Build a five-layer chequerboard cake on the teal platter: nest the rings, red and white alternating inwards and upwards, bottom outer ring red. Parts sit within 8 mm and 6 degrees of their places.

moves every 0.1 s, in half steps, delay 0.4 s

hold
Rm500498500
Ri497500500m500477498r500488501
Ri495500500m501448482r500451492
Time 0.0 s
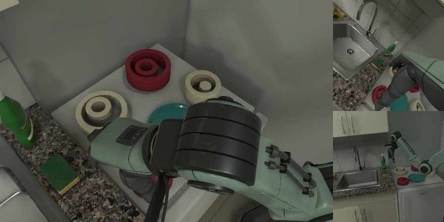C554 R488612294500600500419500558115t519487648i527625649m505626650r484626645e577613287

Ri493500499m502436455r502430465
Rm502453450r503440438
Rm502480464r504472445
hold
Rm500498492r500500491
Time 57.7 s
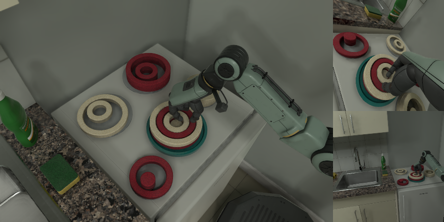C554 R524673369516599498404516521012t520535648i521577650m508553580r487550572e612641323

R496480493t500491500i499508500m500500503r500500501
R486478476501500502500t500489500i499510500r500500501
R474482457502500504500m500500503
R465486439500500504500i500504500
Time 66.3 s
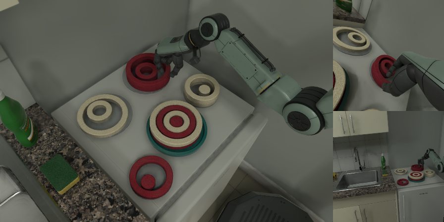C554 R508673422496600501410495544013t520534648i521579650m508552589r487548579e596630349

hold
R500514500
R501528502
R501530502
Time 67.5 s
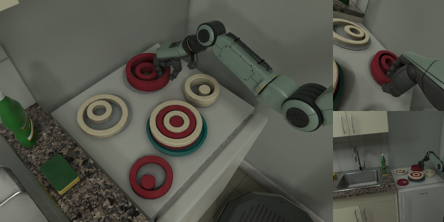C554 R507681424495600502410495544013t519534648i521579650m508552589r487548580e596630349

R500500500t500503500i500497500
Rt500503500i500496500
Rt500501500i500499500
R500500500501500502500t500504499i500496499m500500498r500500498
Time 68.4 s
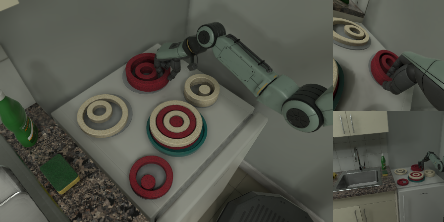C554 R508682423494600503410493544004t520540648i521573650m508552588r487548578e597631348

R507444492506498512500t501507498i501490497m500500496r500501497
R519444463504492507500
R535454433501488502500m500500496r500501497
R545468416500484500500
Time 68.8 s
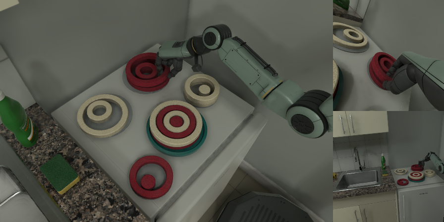C554 R508676423485599508411483543003t519542648i522574651m508552583r487548573e601633345

R549482410502480499500m500501497r500501497
R549492407501480497500
R549500408499478498500
R549506408499478498500m500501499r499502499
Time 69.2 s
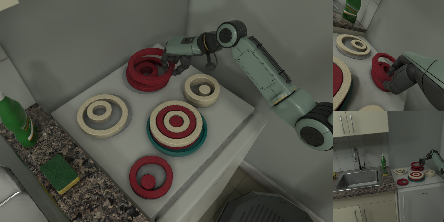C554 R515666411481598508409479535002t520542648i521574650m508553578r487549570e608638336

R549508410499478498500
R544510415499480498500
R539514422499484498500
R531516437499488498500
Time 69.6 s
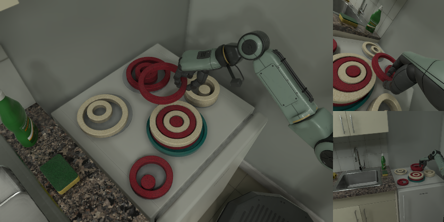C554 R526665390481598507404480520003t520541648i521574650m508554577r487551568e619643323

R523516452499492498500
R515512468500494500500
R510508479
R504502491
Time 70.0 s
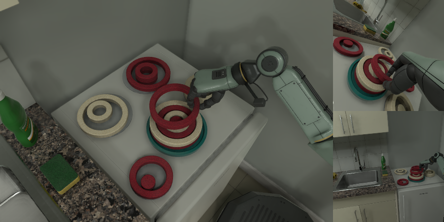C554 R534667374481598506402481508003t520541648i521573650m508554576r486552567e629644311

hold
R500500500
hold
R502502499498500501500
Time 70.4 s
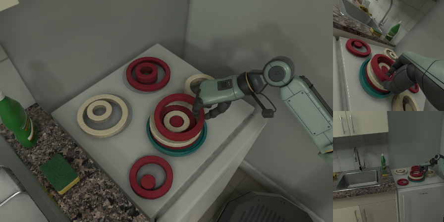C554 R537669368481598505402481506003t520541648i521573650m508554576r486552567e632644307

R504512498498500510500
R505522497497500517500t501505499i501493498
R505518497497500513500t500502500i500498500
R502510499t500499500i500501500
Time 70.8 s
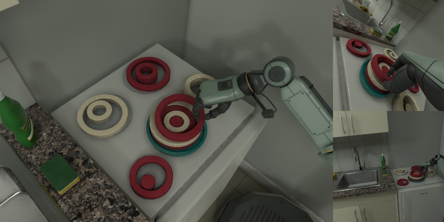C554 R537669368481598505402481506003t520541648i521573650m508554576r486552567e632644307

R498506501
Rt500499500
R500502500t500499500i500501500
Rt500497500i499503500
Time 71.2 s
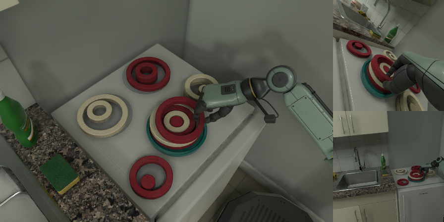C554 R537673368473596503404473506005t519541648i521575651m508554576r486552567e635644304

Rt500495500i499505500
Rt500496500i499503500m500499502r500499502
R500502500t500497500m500501504r500498506
Rm500500506
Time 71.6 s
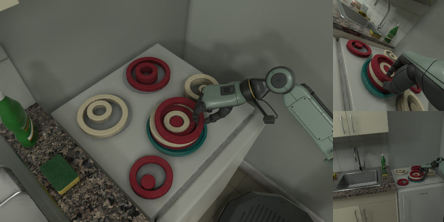C554 R537674368473596503404473506007t519539648i521576650m508554576r486552567e635644304

R500498500t500498501m500497507r500499506
R500488500m500498508r501499506
R501476502r501499506
R503466510500498500500m500501504
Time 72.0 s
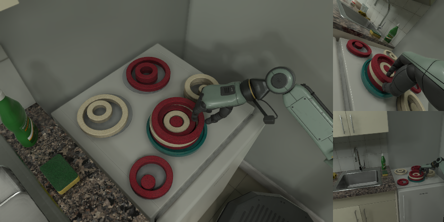C554 R537674368473596503404473506013t519535648i520579651m508554580r486550572e635644304

R507460523501494497500m500500503r500499502
R516470550500486491500
R524484578501478488500
R528496594502472486500
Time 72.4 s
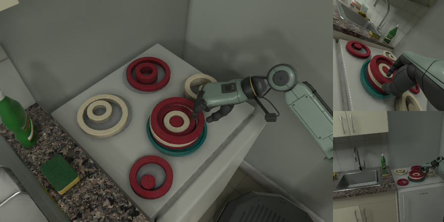C554 R537669369473596503404473505014t519533649i520579651m508552588r487549579e634644305

R528502595502468481500
R529508593502468481500
R528514591503468483500
R527520585503470483500
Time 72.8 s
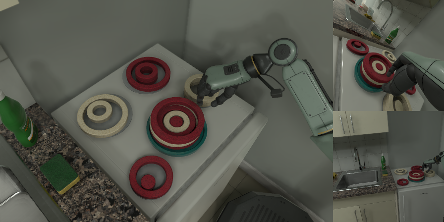C554 R542665384480598501403480490014t519533649i520579651m508552589r487548580e624643321

R523522576503476485500
R518524562503482489500
R515522546503486492500
R511516530502492495500
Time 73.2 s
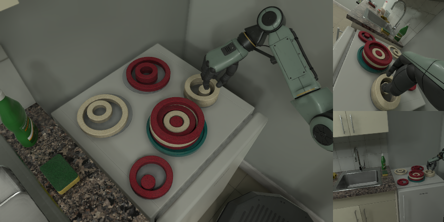C554 R549668404493600499406493466014t519533649i520579651m508552589r487548580e614637345

R506512517501496497500
R504506507
hold
hold
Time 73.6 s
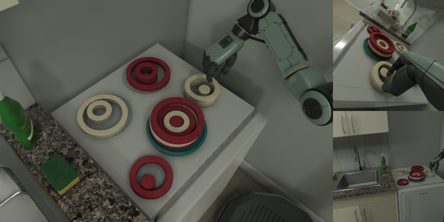C554 R553673415499600499410499456014t519533649i520579651m508552589r487548580e611631356

hold
R500514500502500499500
R500526500
R500528500
R500522500
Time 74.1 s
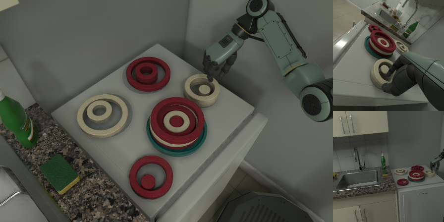C554 R554674416499600499411499455014t519533649i520579651m508552589r487548580e611631356

R502516499
R500510500t501504500i501496500
R500506500t501507500i501493500
R500504500
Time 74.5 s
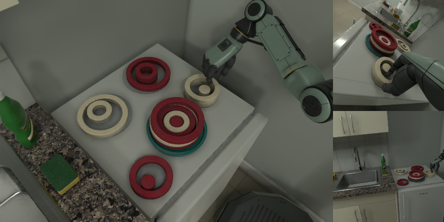C554 R554679416500600500411500455014t519533649i520579651m508552589r487548580e611631355

Rt500506500i501493500
R500502500t500501499i500497499
Rt500505498i501495498m500500499r500500499
Rt500509497i501492497m500500496r500500497
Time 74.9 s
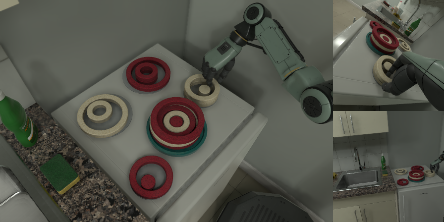C554 R554681416500600500411500455007t520538649i521575651m508552590r487548580e611632355

Rt500510497i501491497r500500496
Rt501509498m500500496
Rm500500496r500500496
R500492500m500500496
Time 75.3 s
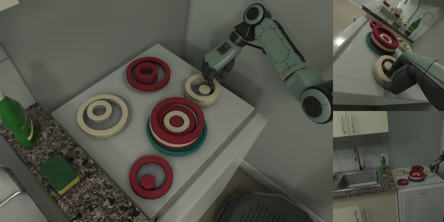C554 R554681416500600500411500455004t520539649i521572650m508552589r487548579e611632355

R500482500m500500496r500500497
R500468500m500500496r500501497
R499452498
R495438491500504500500m500500496r500501497
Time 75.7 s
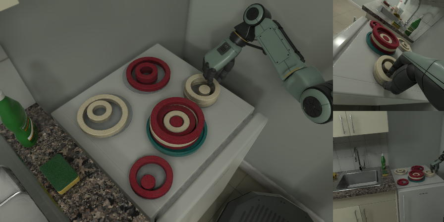C554 R554681416500600500411500455003t520540649i521572650m508552584r487548574e611632355

R492430479500508500500
R479438455500514500500m500501498r500501497
R465452430500520500500
R456468414500522500500
